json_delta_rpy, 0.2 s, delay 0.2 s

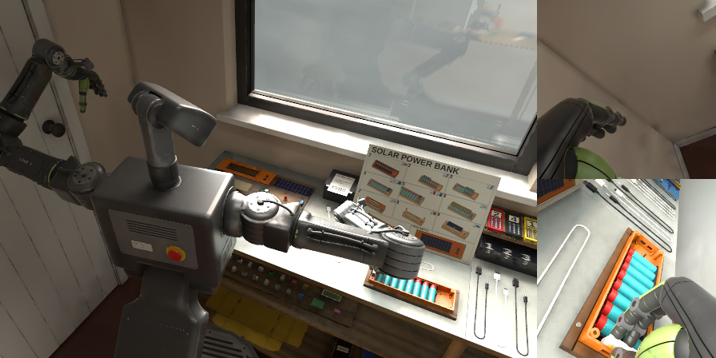R 254 -538 40, 0 -6 -100, -22 -97 6, 4, tips 15 37 124, 23 56 125, 6 57 125, -10 43 56, -22 42 51. L 401 445 395, 0 0 -100, -100 0 0, 96, tips 15 12 123, 21 -106 124, 4 -106 125, -13 -107 122, -28 -104 102. Base. Camera -603 -381 1006, 77 17 -62, 24 -97 3

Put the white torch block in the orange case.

{"right": {"grip": 0.13, "thumb": {"thumb_x": 0.0, "thumb_y": -1.3, "thumb_z": 0.1}, "index": {"index_x": 0.0, "index_y": 1.1, "index_z": 0.1}, "middle": {"middle_x": 0.0, "middle_y": 1.1, "middle_z": 0.0}}}
